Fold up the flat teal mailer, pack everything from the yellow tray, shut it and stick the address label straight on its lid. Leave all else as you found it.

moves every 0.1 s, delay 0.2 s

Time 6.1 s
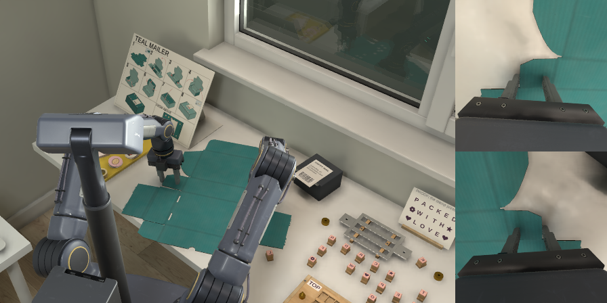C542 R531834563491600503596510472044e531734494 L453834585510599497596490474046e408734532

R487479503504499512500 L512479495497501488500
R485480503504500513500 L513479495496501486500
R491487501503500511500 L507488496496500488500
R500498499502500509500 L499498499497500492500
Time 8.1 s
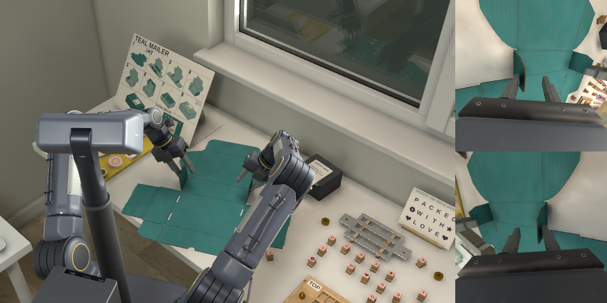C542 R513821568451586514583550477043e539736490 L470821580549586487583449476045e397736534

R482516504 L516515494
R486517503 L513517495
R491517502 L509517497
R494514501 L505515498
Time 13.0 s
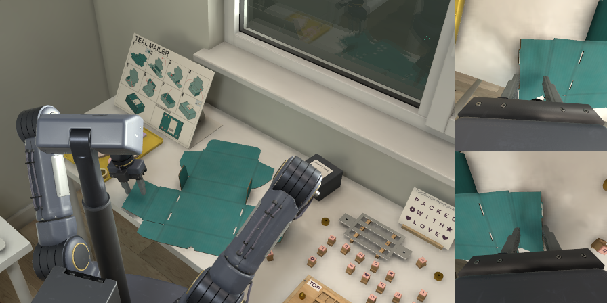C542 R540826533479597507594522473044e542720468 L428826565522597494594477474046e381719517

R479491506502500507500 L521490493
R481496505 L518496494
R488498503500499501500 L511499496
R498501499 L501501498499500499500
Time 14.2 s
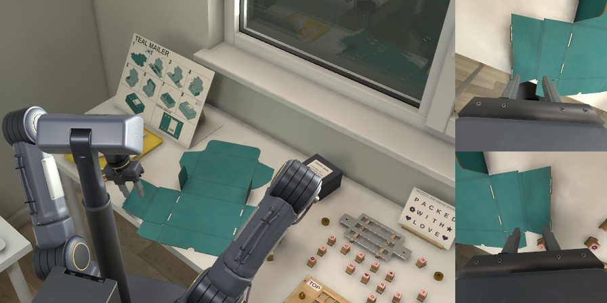C542 R532821520481598505594520473043e535711457 L428821550519598495594480473045e382711505

R473521491498499495500 L517521479501500505500
R482517497499500497500 L513516488501501503500
R491509499 L507508494
L502502497500500501500
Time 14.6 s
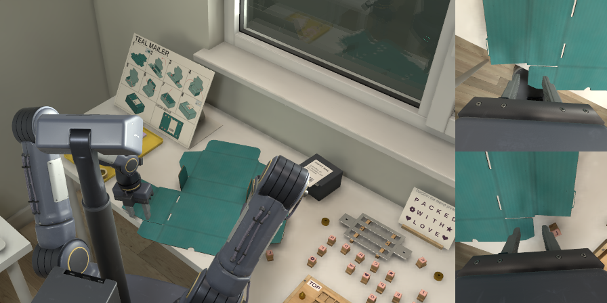C542 R520829513490599503596510473043e531711462 L435829538510599497596490473045e391711507

L500500499
hold
R499500500 L499500499
R498505499 L499505496
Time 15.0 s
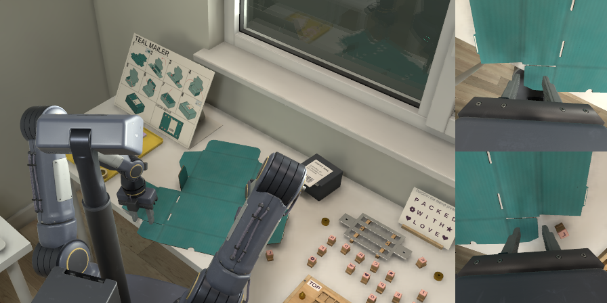C542 R519830513491600503596510472043e531711463 L436830537509600498596491473045e392711508

R498510498 L498510493
R498512497 L499513491
R497510498 L499511492
R496507499 L501508495
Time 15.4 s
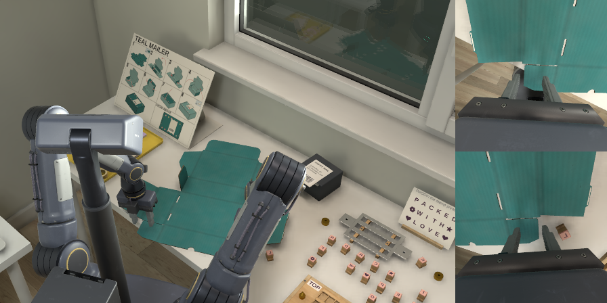C542 R518834513491600503596510472043e531712465 L436834535509600497596491473045e393712509

R496504500 L503505498
R495502500 L504502498
R495501501 L505501498
R495499501 L504499498
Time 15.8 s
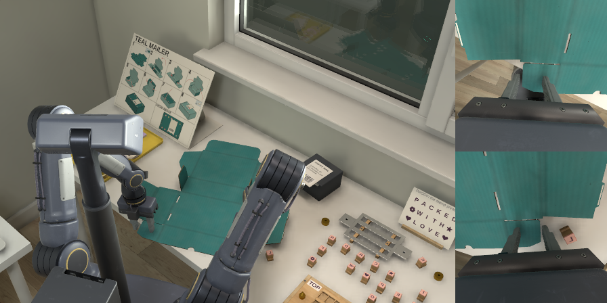C542 R517836513491600503596510472043e531713468 L437837533509600497596491473045e396713511

L504499498
R496496500 L504496498
R496493500 L504493499
R495490500501499502500 L504489499500500497500
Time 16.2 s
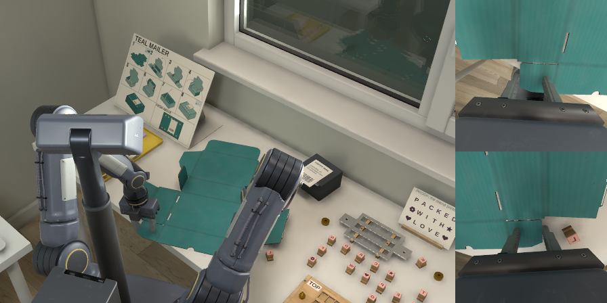C542 R516836513492600503596509472044e530713468 L437836533508600498596492473046e397712511

R494488501501499504500 L505487498499500495500
R493485502502500507500 L506484498498500493500
R490482502503500510500 L509482497498501490500
R487481503504500512500 L512480496497501487500
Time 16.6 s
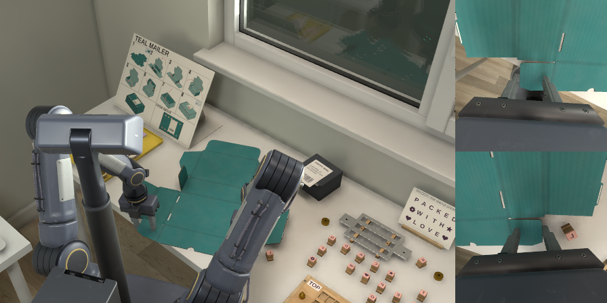C542 R515832513489599503596511473045e531711463 L438832533511599497596489473046e392711508

R486482503504500513500 L513481496497500486500
R494488501503500511500 L505488499497500489500
R505496498502500508500 L495496501498500492500
R512508496502500507500 L487507503498500493500
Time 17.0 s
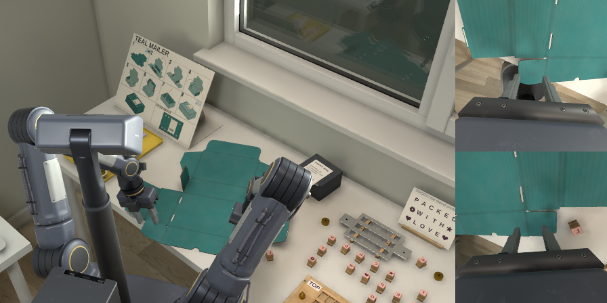C542 R512824514472596508592529474043e535711456 L442824532528596492592471474045e382710505

R515516495502500507500 L484516504498500494500
R510519497502500507500 L489519502498500494500
R503517499502500507500 L497518500498500493500
R494508501502500506500 L506509497498500494500
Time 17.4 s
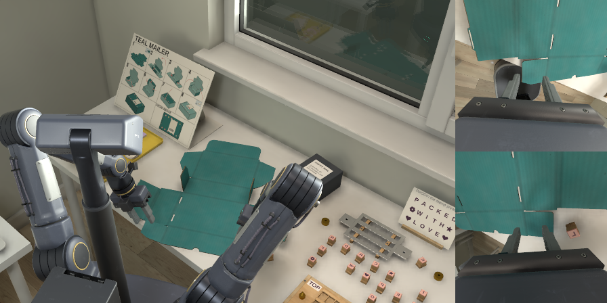C542 R516829513464593510589538474043e542715457 L437829533536593490589463475045e376715509

R488499502502500504500 L511499496499500495500
R486487502501500503500 L513486495499500496500
R487478503501500503500 L512478495499500497500
R484476504 L516476494
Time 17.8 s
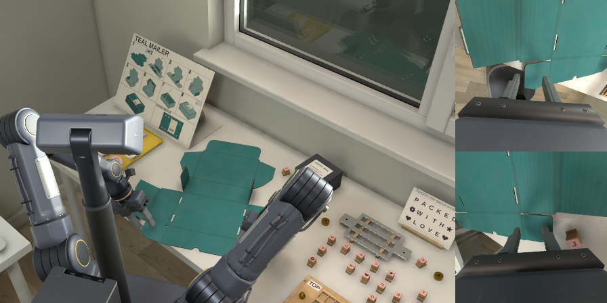C542 R513830514456589512586546476043e544717457 L440830532544589488585454476045e373717511

R479480505501500502500 L520481493500500498500
R476485507501500502500 L523485493499500497500
R475490507501500503500 L524490493
R475496506 L525496492500500498500e508503509
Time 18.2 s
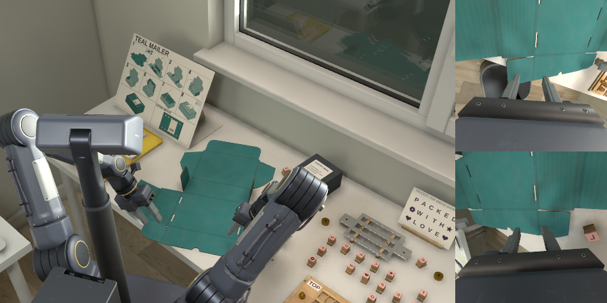C542 R505822516453587514584549476043e540714455 L448822530547587487584451476045e375714508

R475501506500500502500e503505511 L525501492500500497500e509506513
R475507506500500502500e504508516 L523507492
R479512506 L521512493
R482516505 L518516494
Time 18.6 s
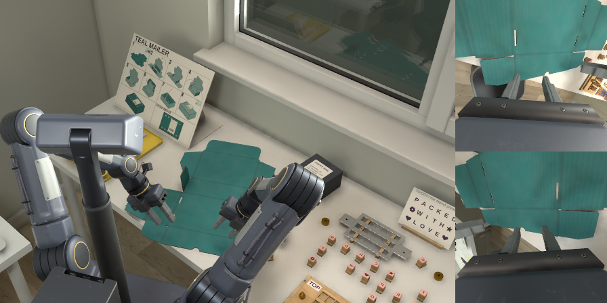C542 R495821519451586514583551476043e540715460 L458822527549586486583449476045e380716512

R486517503 L513517496
R491516501 L508516497
R494514501 L505514497
R497508500 L502508499
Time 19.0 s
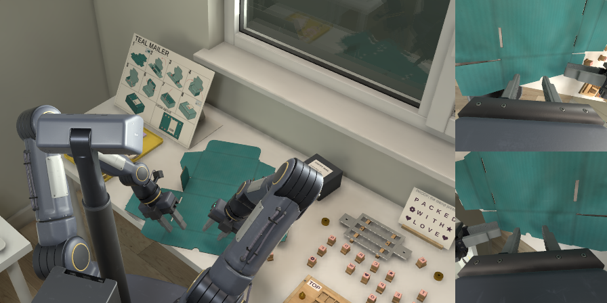C542 R488828521450586514582552476043e541719468 L465828525550586486582449476045e387720519

R499500499 L500500499
R502488498 L497488500
R505478498 L494478500
R511471496 L488471502
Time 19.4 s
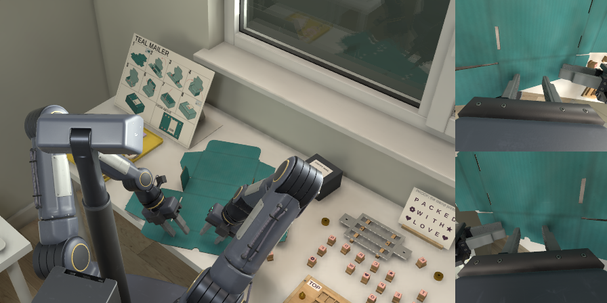C542 R488830521450586514582552476043e541719468 L466830525550586486582449476045e387720519

R517469496500499499503 L482470505500500501526
R522469502500498494500 L475470508502501507500
R522471509500493489512 L471473510505504513534
R511481516505480488500 L477481508509518512500
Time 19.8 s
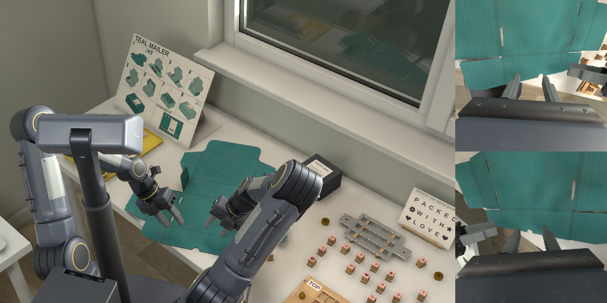C542 R493819520452586514583550477044e537713457 L460819527548587487583450476045e381712508

R498492522511467489511 L485491504512534509530
R489501526515458491500 L491498502514547507500
R485502527516455492511 L494501499515553506505
R485503526516454493500 L495502499515554506500
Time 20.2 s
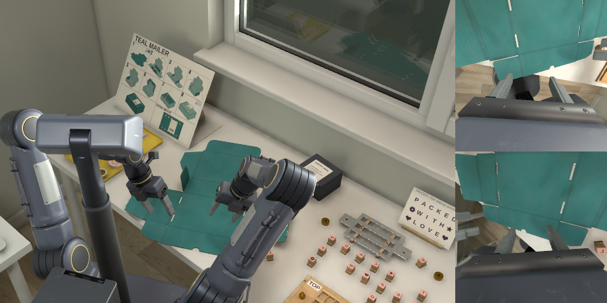C542 R496813530463593508591534522066e536714463 L451812530527595487569471434081e381710504

R484504527517453493511 L496502500515555505503
R483506528517453493500 L496503500514553505500
R481511528517455493506 L496509500512548505500
R480523523512468494500 L497525499508531503500e508510517
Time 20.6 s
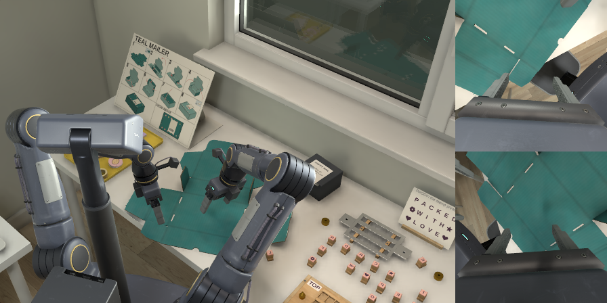C542 R489815541468594507557513581088e537721475 L449814530511599493501493400088e384711507

R479534517507482497500 L499540498504514501500e513515524
R483532511503492499500 L499541498
R490522505 L500529497
R495510501 L499515497
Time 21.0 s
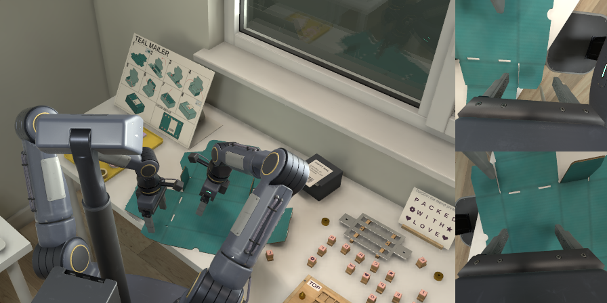C542 R481825549470595508528501596094e534730488 L448826530507600498472500404088e389716515

R498502500501501500503
hold
L500499500
hold
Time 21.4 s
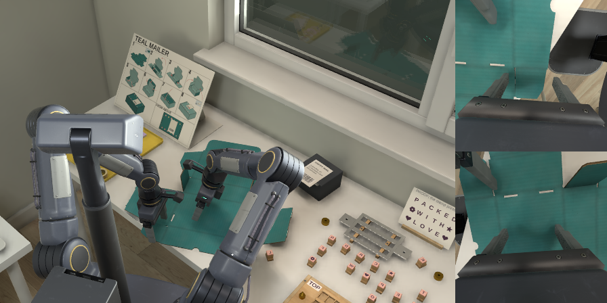C542 R480829550470595509527500596094e533731490 L448832529507600498473500404088e390718517

hold
hold
L499489499499496500495
L498479500498490499487
